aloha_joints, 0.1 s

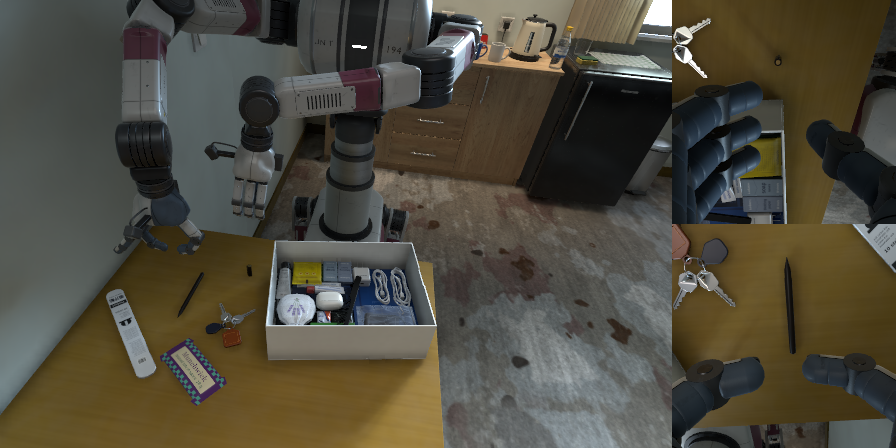R joints 110 26 36 66 129 59 -69, 641 -296 169, -1 0 -100, 0 -100 0, 21, tips 0 -20 129, 23 98 133, 0 18 131, -23 98 133. L joints 94 -10 82 64 97 76 -101, 512 -172 210, 0 -12 -99, -100 -9 1, 28, tips 0 23 145, 23 -22 147, 0 -22 147, -23 -22 147. Torso joints 241. Camera 1181 72 726, -78 -7 -62, -14 99 6
[1.640, -0.182, 1.427, 1.112, 1.689, 1.333, -1.771, 0.22, 0.000, 0.023, 0.145, 0.023, -0.022, 0.147, 0.000, -0.022, 0.147, -0.023, -0.022, 0.147, 1.928, 0.449, 0.632, 1.144, 2.251, 1.038, -1.212, 0.16, 0.000, -0.020, 0.129, 0.023, 0.098, 0.133, 0.000, 0.018, 0.131, -0.023, 0.098, 0.133, 0.241]

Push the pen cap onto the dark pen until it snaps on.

[1.670, -0.172, 1.426, 1.152, 1.677, 1.328, -1.740, 0.22, 0.000, 0.024, 0.145, 0.023, -0.021, 0.147, 0.000, -0.021, 0.147, -0.023, -0.021, 0.147, 1.944, 0.494, 0.699, 1.189, 2.163, 1.056, -1.161, 0.16, 0.000, -0.020, 0.129, 0.023, 0.103, 0.129, 0.000, 0.018, 0.131, -0.023, 0.103, 0.129, 0.216]
